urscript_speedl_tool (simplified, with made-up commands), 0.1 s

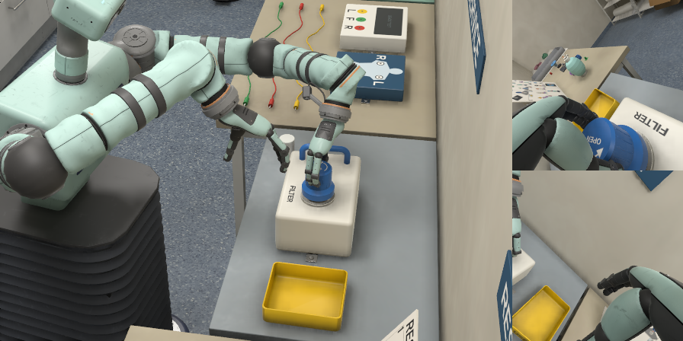R -17 756 1044, 0 100 0, 97 0 -24, 81, tips 13 -10 103, 18 89 104, 3 90 105. L 108 929 1233, 0 100 1, 40 -1 92, 46, tips 12 -9 105, 18 -68 105, 3 -69 105. Base. Camera 1091, -1 60 80, 100 2 0

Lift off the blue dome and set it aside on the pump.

right: speedl(in_tool([0.000, 0.000, 0.000, 0.00, 0.00, 0.00]), a=5)
right: rq_move(0)
right: set_thumb([0.000, 0.000, 0.000])
right: set_index([0.000, 0.000, 0.000])
right: set_middle([0.000, 0.000, 0.000])
left: speedl(in_tool([0.003, -0.001, 0.004, -0.03, 0.02, -2.09]), a=5)
left: rq_move(156)
left: set_thumb([-0.003, 0.033, 0.015])
left: set_index([0.001, -0.021, 0.006])
left: set_middle([0.000, 0.000, 0.000])
set_base([0.000, 0.000, 0.00])
